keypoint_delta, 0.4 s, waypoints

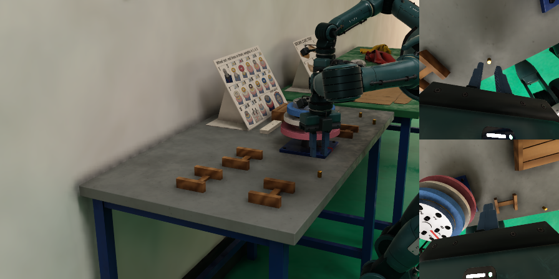R 398 447 1894, -1 100 0, 49 0 87, 0. L 310 542 1501, 0 100 -1, 96 0 28, 26. Base. Camera 620, -1 31 95, 100 3 0

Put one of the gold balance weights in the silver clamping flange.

R498502502501500499501500499 L499500502500501500500501499 B491506501
